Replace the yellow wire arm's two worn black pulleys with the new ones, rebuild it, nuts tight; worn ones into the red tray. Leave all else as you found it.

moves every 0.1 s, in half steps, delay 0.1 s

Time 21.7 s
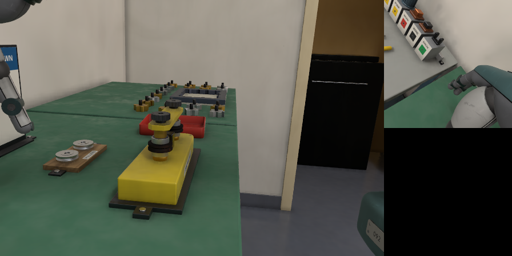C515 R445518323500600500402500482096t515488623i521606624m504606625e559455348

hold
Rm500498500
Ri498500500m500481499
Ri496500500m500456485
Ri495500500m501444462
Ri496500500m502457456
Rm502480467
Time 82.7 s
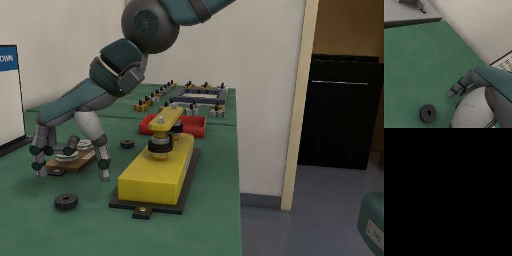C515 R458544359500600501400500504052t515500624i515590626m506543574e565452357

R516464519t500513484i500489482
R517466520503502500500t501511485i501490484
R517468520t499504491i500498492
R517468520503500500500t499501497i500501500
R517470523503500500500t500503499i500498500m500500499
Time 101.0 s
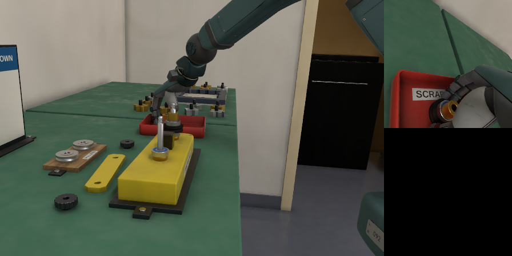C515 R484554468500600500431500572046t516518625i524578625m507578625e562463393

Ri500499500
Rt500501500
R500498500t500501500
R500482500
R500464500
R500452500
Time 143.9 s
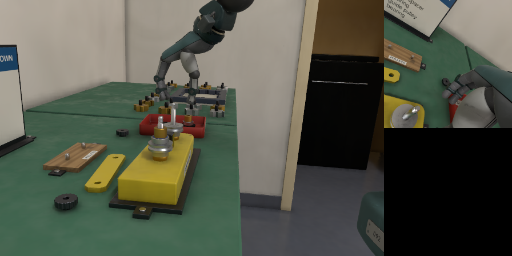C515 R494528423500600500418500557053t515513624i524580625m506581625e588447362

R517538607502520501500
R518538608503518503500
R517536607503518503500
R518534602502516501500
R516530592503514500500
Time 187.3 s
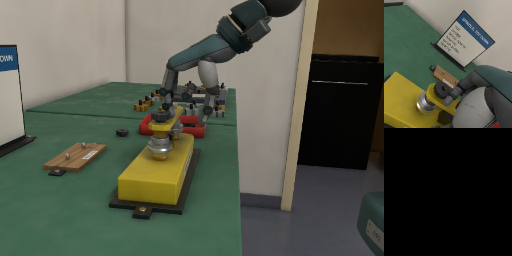C515 R499528382491600502405491530026t515516624i515570625m506544574e610447352

R507500480501494498500i501501500
R501502477500494500500i500505500
R497502479500494500500i500507501
R491502479500494500500i499509501
R487500481498494499500i499510501
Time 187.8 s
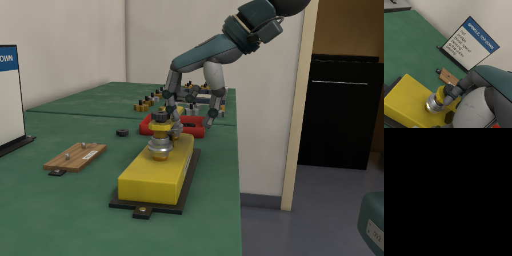C515 R500528377491600502404491525025t515516624i516569624m506544574e613447352

R482500484i499511501
R478502492500496500500i499511501
R476502498i499513501
R476502503i499514500
R478502510i498513500
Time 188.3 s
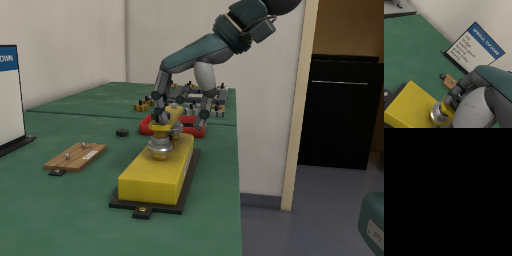C515 R496528374491600502403491522028t515517624i516574625m506544574e610447353

R484500515500504500500i498510500
R486498520
R492500522500506500500i498500500
R497500521500506500500i499495500
R500500516i500492500
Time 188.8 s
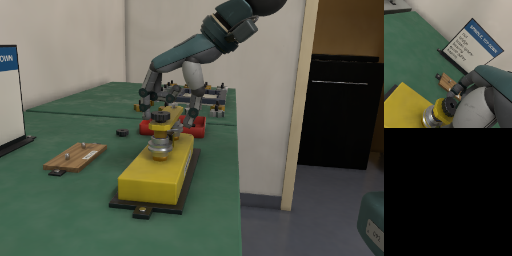C515 R492528378492600502403492525034t515516624i514586625m506544574e605446354

R501500508i501492500
Ri501492500
Ri501492499
Ri500491499
Ri500490499
Ri500490499
R508500507500502500500i501489499
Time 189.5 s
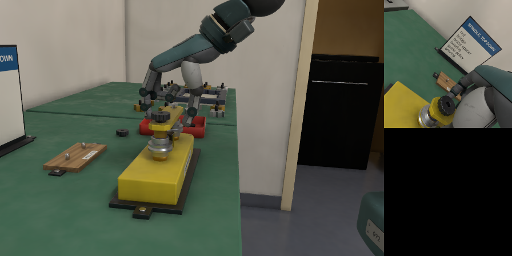C515 R492528380492600502404491525032t515516624i515581625m506544574e604446354

R511500512500504500500
R517500514500506500500i501488499
R521500513i501487499
R522500508500504500500i501486499
R523500501
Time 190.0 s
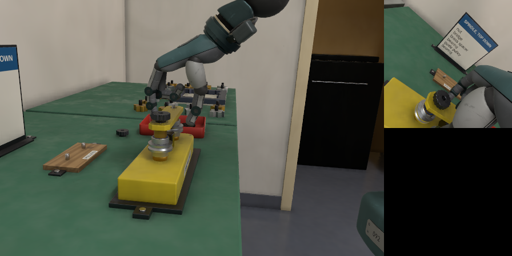C515 R494528383491600503405491528031t515516624i515580625m506544574e606446353

R522500495i502488499
R522500490
R516500485i502494499
R511500481500496500500i501499500
R507500480501494498500i500503500
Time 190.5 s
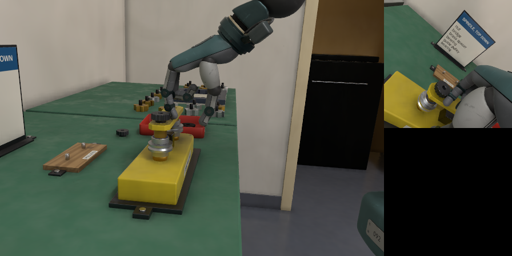C515 R499528382491600502405491530025t515516624i516567624m506544574e611447352

R503500479501494498500i500505501
R497502479498494499500i500506501
R493502481498494499500i499507501
R487502484i499508501
R483502486500496500500i499510501
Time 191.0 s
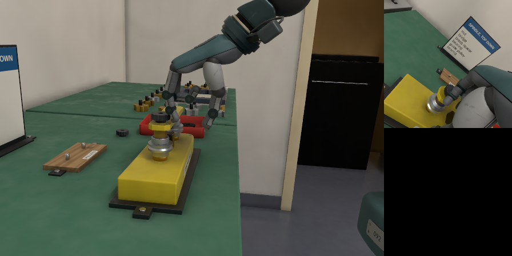C515 R500528377492600502403491525026t515516624i516570625m506544574e613447352

R478502489500496500500i499511501
R475502492500496500500i499512501
R470500498i499514501
R466500503i499515500
R471500512i499511500
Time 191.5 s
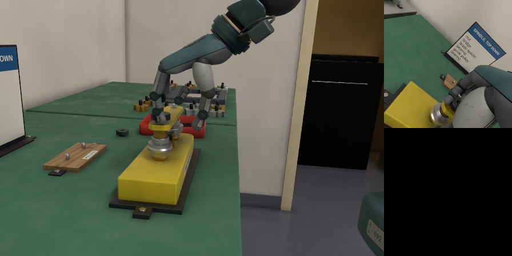C515 R495528374491600502403491521028t515517624i516575626m506544574e608446353

R483500520500504500500i499501500
R496500523500506500500i500495500
R509500523500506500500i500493500
R507500519504498498500
R498500511512486495500i500496500
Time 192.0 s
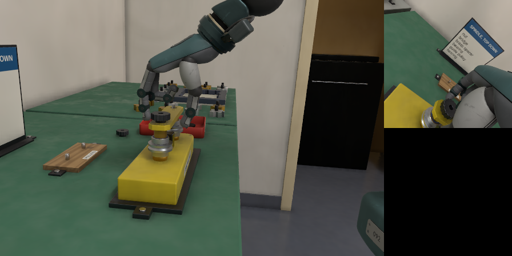C515 R491528379492600502403492525032t515516624i515581626m506544574e604446354

R493500508515482495500i500494499
R493500502512482495500
R494500500512484495500i500496499
R494500500511484496500i500497500
R496498499511484496500
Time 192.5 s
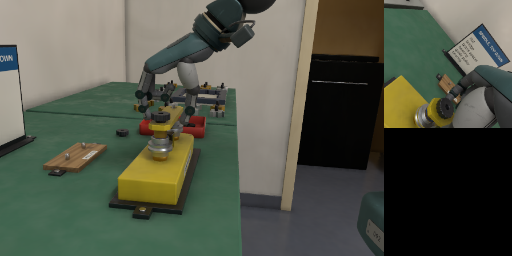C515 R490528381495599513401494510029t515516624i515577625m506544574e602446355

R498498496513484498500i500500501
R498500496513484498500i500501500
R498500496513484498500i500502500
R495500496515478497500
R495500496520474496500
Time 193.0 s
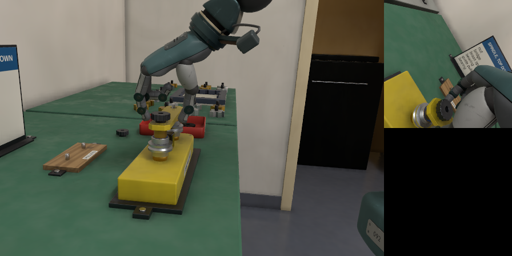C515 R490528380495597523400497495029t515516624i515576625m506544574e601446355

R497500497517480496500
R498500499507490498500
hold
hold
Rt500502500i500498500
Rt500505500i500496500
